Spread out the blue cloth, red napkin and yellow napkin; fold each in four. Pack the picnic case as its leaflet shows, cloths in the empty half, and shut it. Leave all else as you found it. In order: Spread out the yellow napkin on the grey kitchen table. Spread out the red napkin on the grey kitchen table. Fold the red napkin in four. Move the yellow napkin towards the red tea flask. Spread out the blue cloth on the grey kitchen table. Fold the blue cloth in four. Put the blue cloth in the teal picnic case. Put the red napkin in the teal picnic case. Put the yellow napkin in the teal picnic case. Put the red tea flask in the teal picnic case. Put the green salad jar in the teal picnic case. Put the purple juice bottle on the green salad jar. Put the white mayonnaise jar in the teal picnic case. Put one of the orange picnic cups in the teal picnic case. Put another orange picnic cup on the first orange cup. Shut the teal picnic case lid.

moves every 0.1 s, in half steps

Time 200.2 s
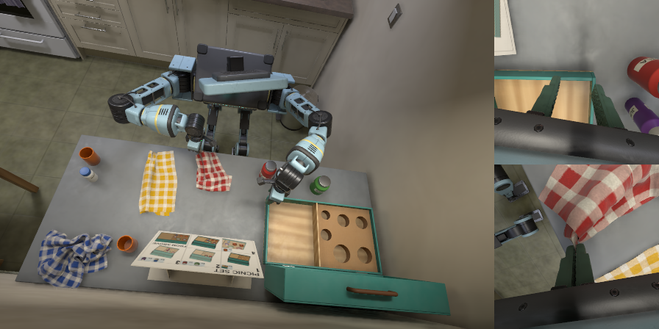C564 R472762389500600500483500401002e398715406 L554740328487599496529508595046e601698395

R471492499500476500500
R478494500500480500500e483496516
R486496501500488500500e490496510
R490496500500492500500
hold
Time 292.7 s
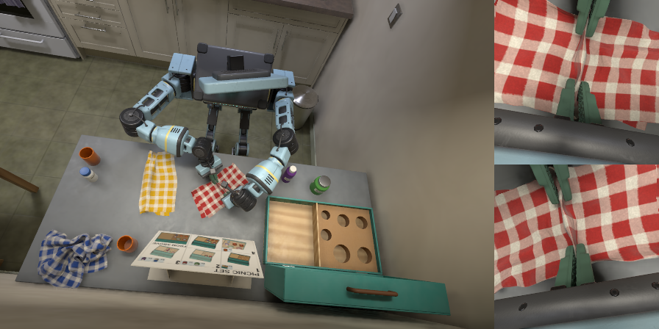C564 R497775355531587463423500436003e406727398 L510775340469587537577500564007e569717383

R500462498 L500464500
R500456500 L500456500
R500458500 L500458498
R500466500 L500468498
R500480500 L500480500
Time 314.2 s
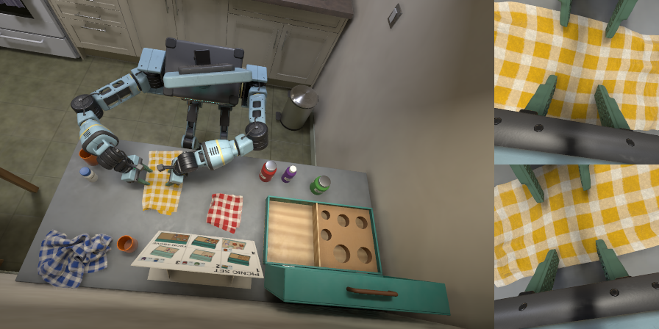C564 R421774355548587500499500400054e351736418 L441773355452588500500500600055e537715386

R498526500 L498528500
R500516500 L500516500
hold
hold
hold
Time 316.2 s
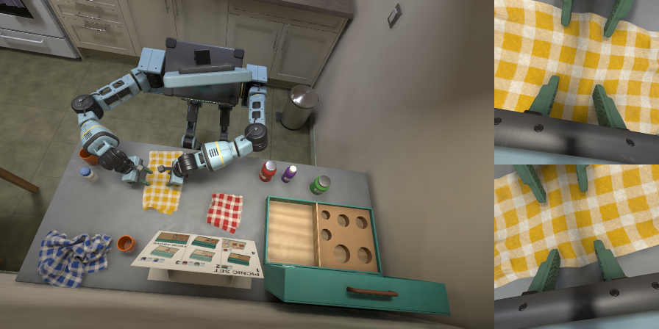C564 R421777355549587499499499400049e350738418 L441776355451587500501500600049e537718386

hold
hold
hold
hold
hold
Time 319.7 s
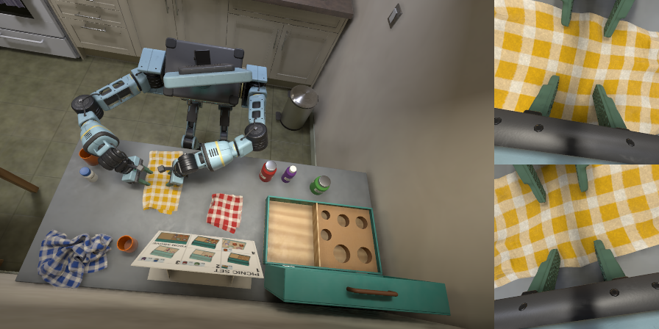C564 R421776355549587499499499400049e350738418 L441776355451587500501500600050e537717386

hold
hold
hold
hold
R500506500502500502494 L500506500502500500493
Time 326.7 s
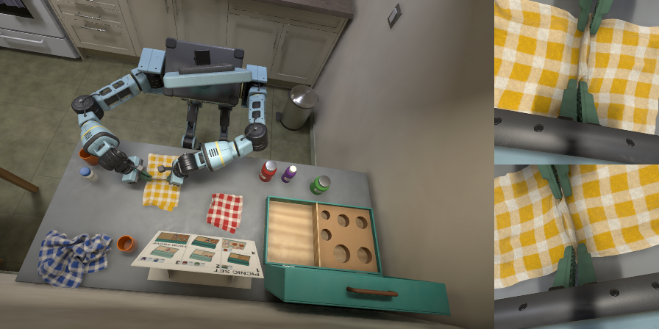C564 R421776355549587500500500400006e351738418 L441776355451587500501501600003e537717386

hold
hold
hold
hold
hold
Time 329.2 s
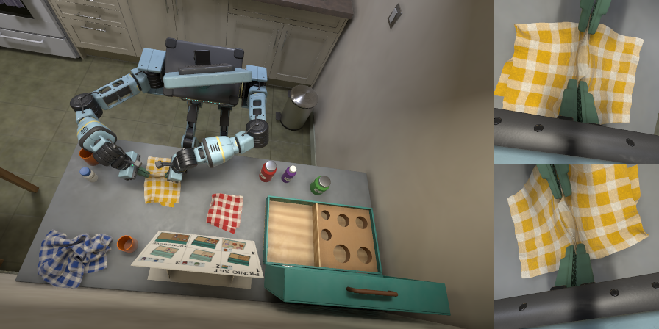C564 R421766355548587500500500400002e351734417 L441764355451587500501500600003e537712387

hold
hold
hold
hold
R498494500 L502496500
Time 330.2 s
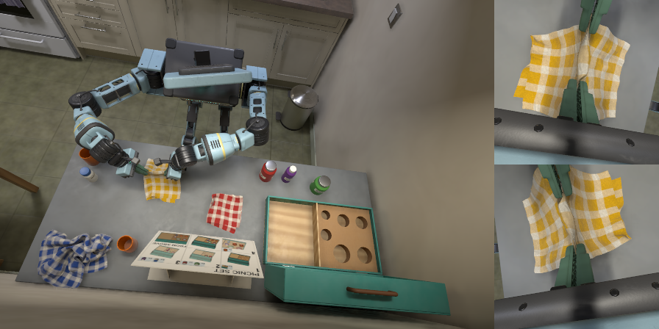C564 R421757355548588500500500400002e352730416 L441756355451587500501500600003e537708388

R500438500 L500438500
R502436500 L502436500
R508438499 L508440499
R514446497 L514446497
R526456495498502500500 L525458493
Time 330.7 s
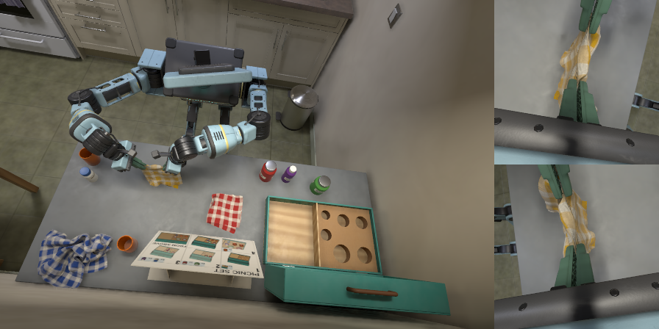C564 R423741354548588500499500400002e355723414 L443740354451587500501500600003e537702391

R537468493496502501500 L537466491496500499500
R549478491494502499500 L549478489494502499500
R557488489494502499500 L559488489494502499500
R563494488494502499500 L565496488496502501500
R567498487494502501500 L567496487494502501500
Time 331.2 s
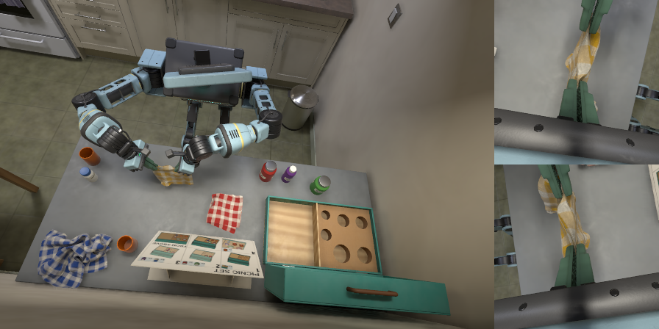C564 R437737352548587494498495400002e362720408 L457736351451587497502505600003e548700392

R567498487494502501500 L567498487494502499500
R567498487494502499500e537486479 L567498487494502499500e553498512
R565498488494502499500 L565500488496502499500e552500515
R565500488492502500500 L565500488494502499500e552504515
R567502487 L567502487494502499500e551510513
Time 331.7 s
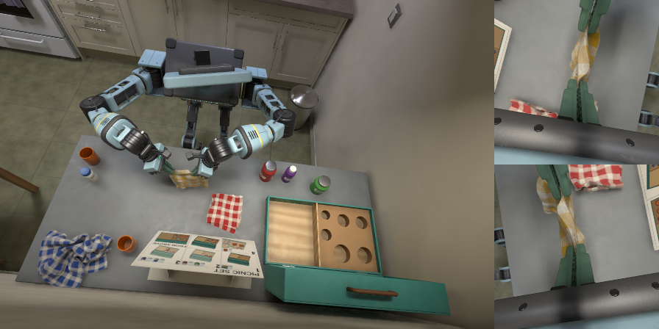C564 R455737348548587489496489401002e373717402 L475736348451587492504511599003e563700395

R567500487494502499500 L566500485494502501500e550508515
R567498487492502501500 L566502485496502501500
R565500490492502501500 L567500487496502499500
R565500488494502499500 L567500487494502499500
R565500488494502499500 L565500488494502499500
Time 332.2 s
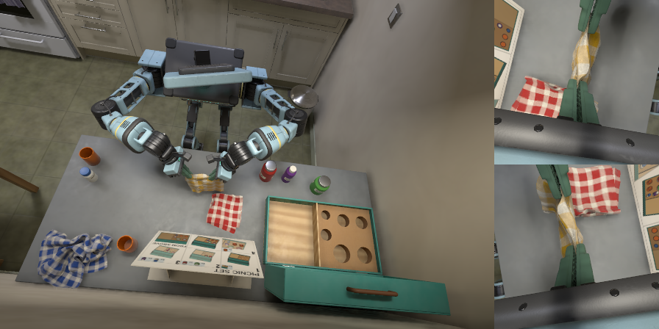C564 R473737345548586483494484401002e386715397 L493736344451586489506516599003e576703399

R563500488494502501500 L563500486494502501500
R557500489494502501500 L559500489494502501500
R547500491494502499500 L549500491
R538500495 L535500493498502498500
R524498496 L524500496e512498510
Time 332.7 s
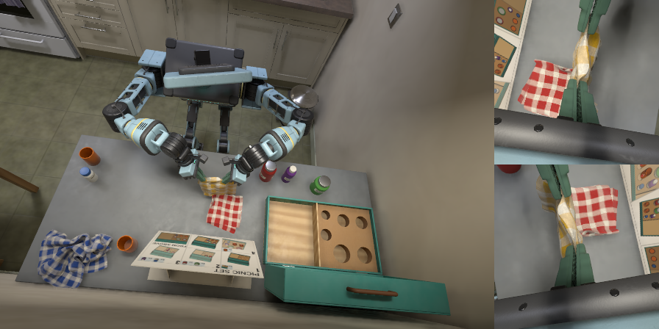C564 R486737343547586479493480402002e397713394 L506736341451586486508520598003e584706403

R514500497498500500500 L516500497498500500500
R506500499
R502500500
hold
L500500500
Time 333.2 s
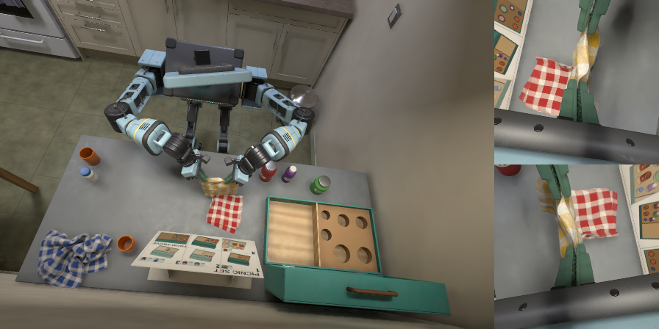C564 R487737343547585478493479402002e399713394 L507736341450586486507521598003e585706404

hold
hold
hold
R498504502 L500504502
R499508506 L501508506
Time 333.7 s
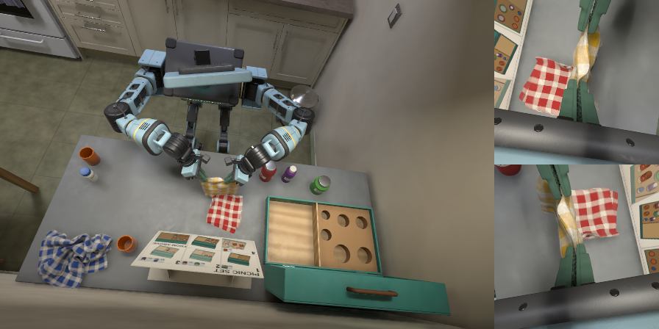C564 R487737343547585478493479402002e399713394 L507736341450586485507521598003e586706404

R500516512 L500516512
R501524516 L501524518
R502532522 L503530524
R503534528 L503534528
R502536532 L504538530
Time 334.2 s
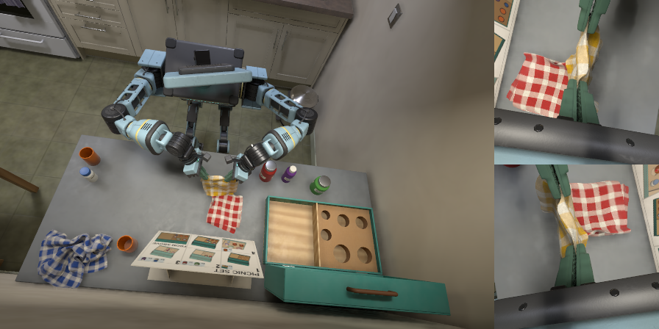C564 R488745349547585478493479402002e395716394 L508744347450586485507521598003e590709407

R502536532498500500500 L502536532498500500500
R502536532e480506504 L502536532496500501500
R502536532496500501500 L502534534
R502534532496500501500 L502536534498500500500e519508517
R502536532496500501500 L502534534496500501500e520506519
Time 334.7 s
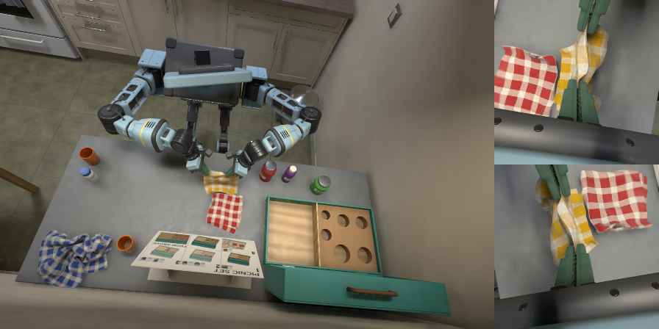C564 R488754357547585476493476403002e390718395 L508753356450585483507524597003e596713411

R504534532 L502534534
R502534534498500500500 L502534534498502500500
R502534534496500501500 L502534534498500500500
R503532536 L501532536496500499500
R503530538498500500500 L503530538
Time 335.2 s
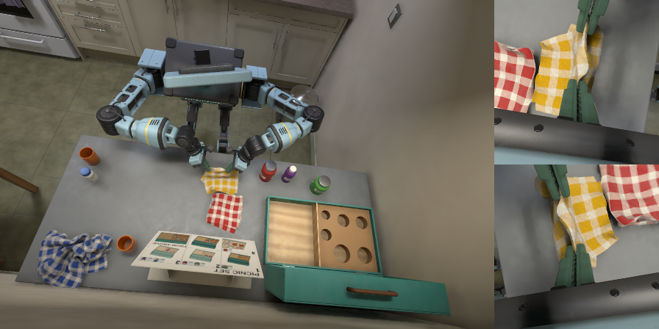C564 R489763367546585473493474404002e388721395 L509762365450584480507527596003e602716416

R503530538496500499500 L503528538498500500500
R503530538 L503530538498500500500
R503530538498500500500 L502530540496500501500
R503530536496500501500 L502528540e516508519
R503528536 L503528538498500500500e514506518
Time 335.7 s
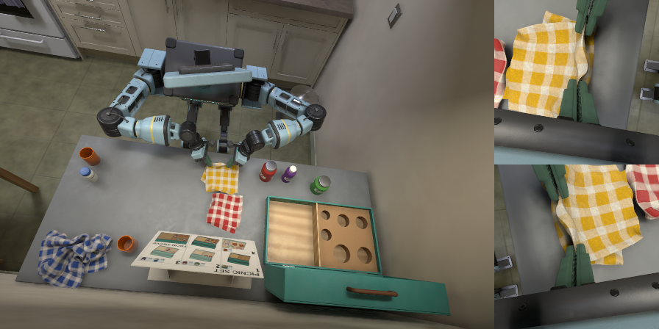C564 R490771377547583471493470405002e387724395 L510770375450584478507529595003e606719421

R502524532498500500500 L502524532498502500500
R501520526 L503520526498502500500
R501516518 L501514518
R502510512498500500500 L500508510
L501504504
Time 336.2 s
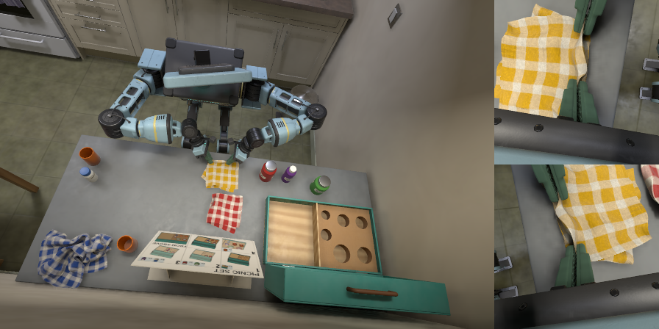C564 R490774382547582468492468405003e387727394 L510774381450583477508531595003e608721424

hold
hold
hold
R498506502502500502512 L500496502498498500512
R499502506502500502521 L501494504500498500521
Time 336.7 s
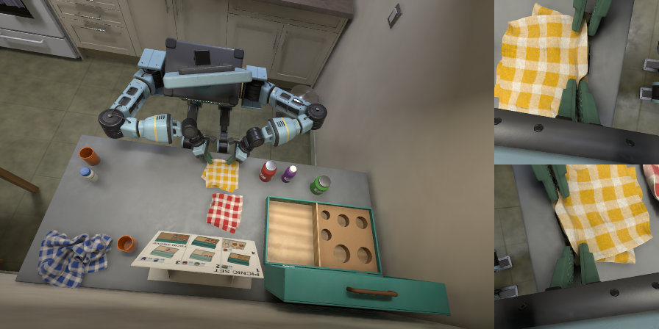C564 R490775382546583469493469405018e387727394 L510774381450583476507531595012e609722424

R501498508506500501500e500492500 L499494506504500499500
R502494510510500500506e500492500 L500496510508500499511
R503494514514500499500e498494500 L501496516512500500500
R502492520516500499506 L502492520516500499506
R503484524518500499500 L502484522518500499500
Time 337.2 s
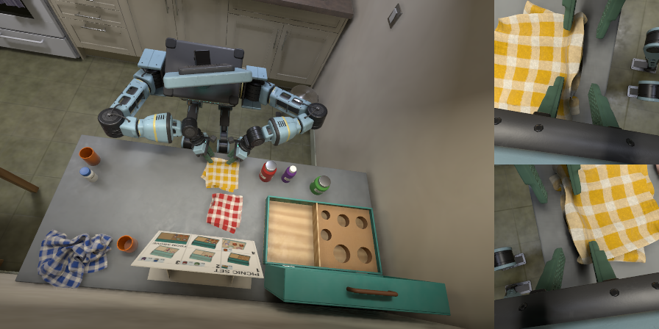C564 R490773387547586478492480402036e388725394 L511772385451586485507521598036e608720424

R502478522518500499508 L500478522520500498508
R501464516518500499500 L501466516520500498500
R500452510518500499500 L501452508518500499500
R501436504516500499500 L501436504514500499500
R500426500512500498500 L500426500512500500500e490488490
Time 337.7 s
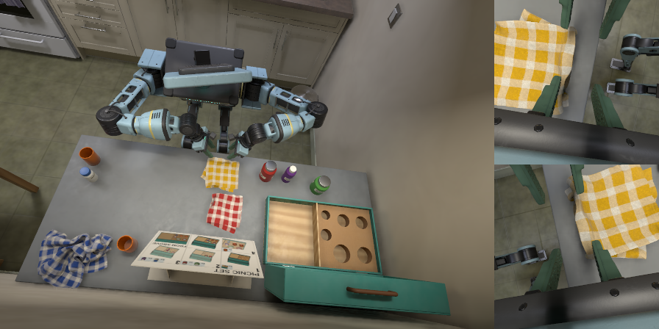C564 R491761390548587492492495400044e388722395 L511759388452587499507505600044e607717423

R499424496510498498500 L499424494510502500500e486496482
R500430490508500499503 L498432488508500500500
R500446488506500501500 L497446486506500499500
R500460490 L500462488
R499478494 L499480494
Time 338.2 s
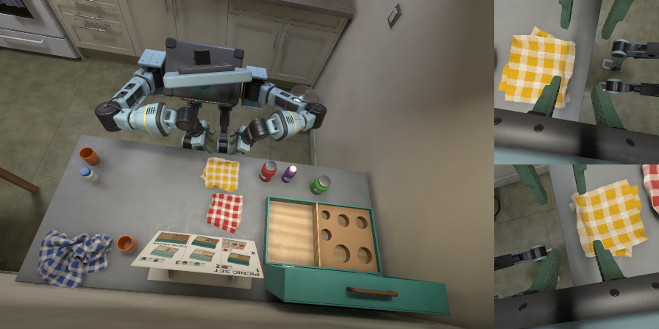C564 R491746387548588497493500400047e389715396 L511745386452588504508500600044e604714419

hold
hold
hold
hold
hold
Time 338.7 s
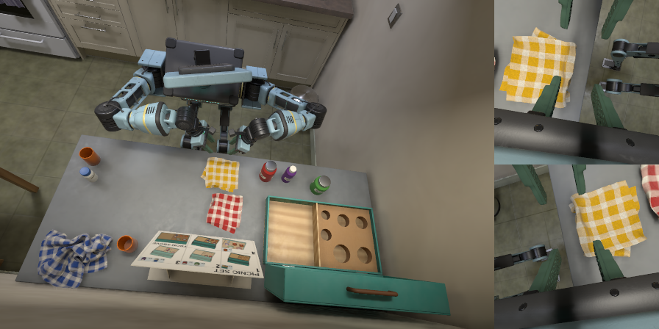C564 R490745387548588497493500400047e389715396 L510744386452588504508500600044e603713419

B501499500
B502495500
B504488499
B507481499
B509476498
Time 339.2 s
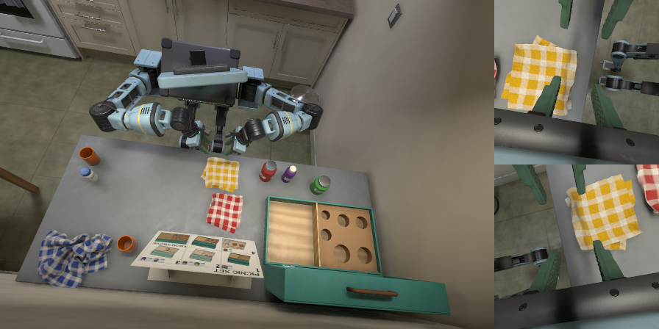C564 R484745385548588496492500400047e384715394 L504744384452588504508500600044e599713418

B511472498
B512468498
R500500500 B513466498
B513465498
B513465498
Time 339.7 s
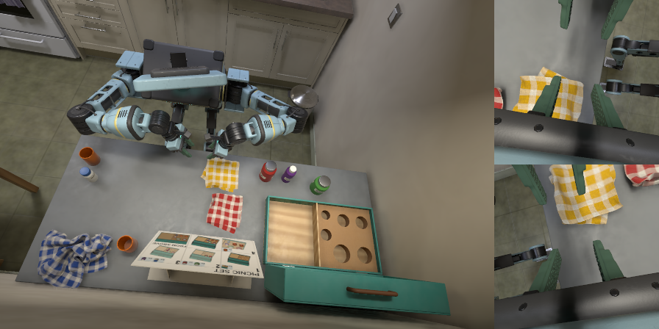C564 R466745379548588496492500400047e366715390 L486745378452588504509500600044e581713411

L502500500 B513466498
B512468498
B510472498
B509476499
B507482499
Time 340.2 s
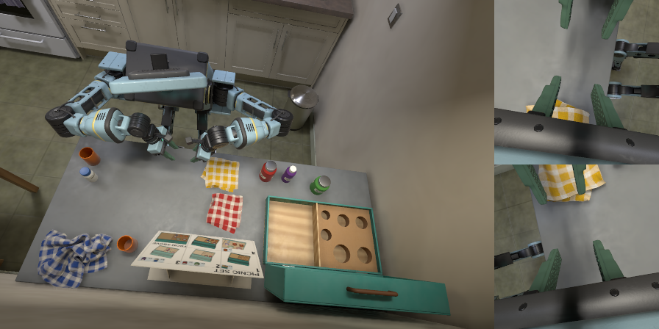C564 R449745375548588496491500400047e349715385 L469744373452588505509500600044e564713405

B505488499
B502494499
hold
hold
hold
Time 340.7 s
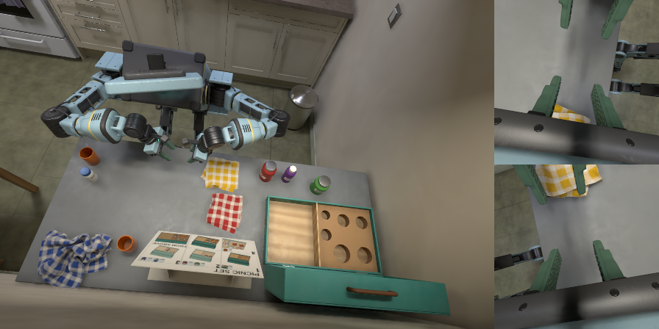C564 R447745374548588496491500400047e346715384 L467744372452588505509500600044e560713404

hold
hold
hold
R495500497500502500500
R488500492500506500500
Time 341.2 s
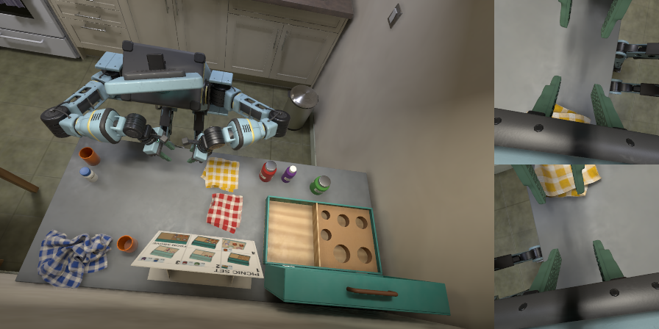C564 R446745373548588495490500401047e345715384 L467744372452588505509500600044e560713404

R477498486498510502500
R465496478499516504497
R452496470497522505500
R440496463497526505500
R431494458497530507500
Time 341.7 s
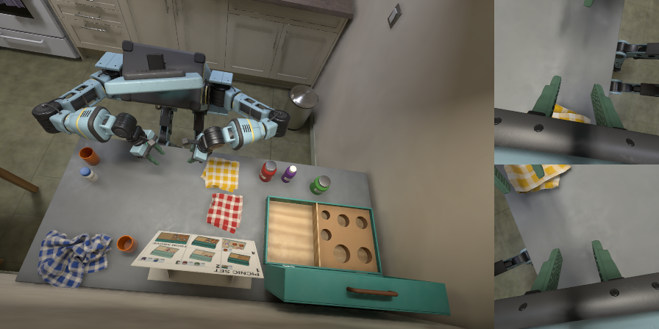C564 R434745366543589485471498404044e338713388 L467744372452588505509500600044e560713404

R424494453498534509500
R422494454496536509500
R422494454495536507500e460482528
R422494454495534507500
R422492452495534507497
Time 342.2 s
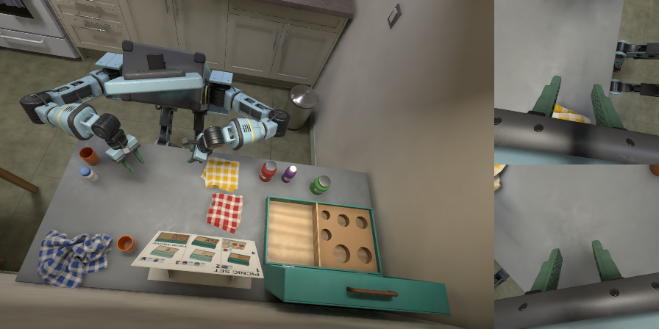C564 R413743353529591470443491418044e327710394 L467744372452588505509500600044e560713404

R422494454498534509500
R422494454498536509500
R420494454495536507500
R422496454495534507500
R425498449497534507500
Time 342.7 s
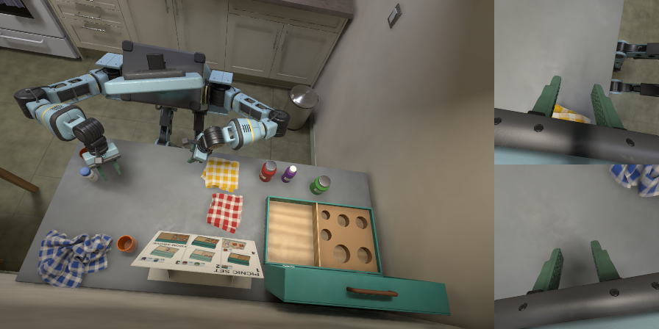C564 R392741341512591460421485441041e320709399 L467744372452588505509500600044e560713404

R429502446497534505500
R432506444496532501500e489502508
R436512441497530496500e494504503
R441514436497530493500
R444518431497530493500
